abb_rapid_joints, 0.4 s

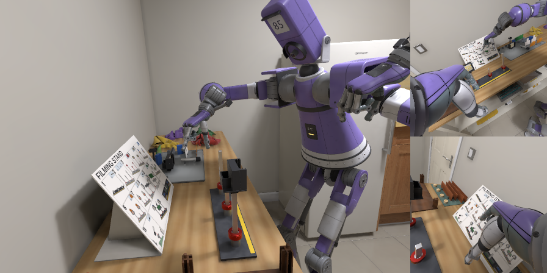R joints 107 49 -82 117 49 -66 69, 546 -92 1045, 14 16 -98, 97 15 17, 63, tips 15 -7 125, 15 100 126, 6 43 74, -10 40 66. L joints 17 65 60 135 117 -105 19, 259 294 1163, -13 -22 -97, -86 50 0, 29, tips 15 -16 124, 15 -78 125, 7 -43 74, -10 -40 66. Torso joints 452. Base. Camera 858 626 1283, -43 -87 -25, -89 46 -6
T_ROB_R: MoveAbsJ [107.0,48.8,-82.4,117.4,48.7,-65.9,68.7], vmax, fine, tool0;
T_ROB_R: g_MoveTo 63.4;
T_ROB_R: Set_thumb [15.0,-7.1,124.6];
T_ROB_R: Set_index [15.2,99.5,125.7];
T_ROB_R: Set_middle [5.7,43.1,74.5];
T_ROB_R: Set_ring [-10.3,40.4,65.9];
T_ROB_L: MoveAbsJ [17.5,65.3,59.8,134.9,117.0,-104.7,18.6], vmax, fine, tool0;
T_ROB_L: g_MoveTo 29.5;
T_ROB_L: Set_thumb [14.8,-16.0,124.0];
T_ROB_L: Set_index [14.8,-77.6,125.2];
T_ROB_L: Set_middle [6.6,-43.4,74.1];
T_ROB_L: Set_ring [-9.8,-40.2,66.2];
Set_torso [451.8];
Set_base [0.0,0.0,0.0];

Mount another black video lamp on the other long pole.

T_ROB_R: MoveAbsJ [105.2,65.8,-85.6,114.3,61.1,-47.3,34.5], vmax, fine, tool0;
T_ROB_R: g_MoveTo 63.1;
T_ROB_R: Set_thumb [15.1,-6.2,124.6];
T_ROB_R: Set_index [15.1,100.4,125.6];
T_ROB_R: Set_middle [5.7,43.2,74.6];
T_ROB_R: Set_ring [-10.3,39.9,65.1];
T_ROB_L: MoveAbsJ [17.6,65.5,59.8,134.9,117.1,-104.7,18.7], vmax, fine, tool0;
T_ROB_L: Set_thumb [14.2,-15.5,124.0];
T_ROB_L: Set_index [14.8,-77.7,125.2];
T_ROB_L: Set_middle [6.6,-43.2,73.8];
T_ROB_L: Set_ring [-9.9,-40.1,65.4];
Set_base [0.0,-0.1,0.0];
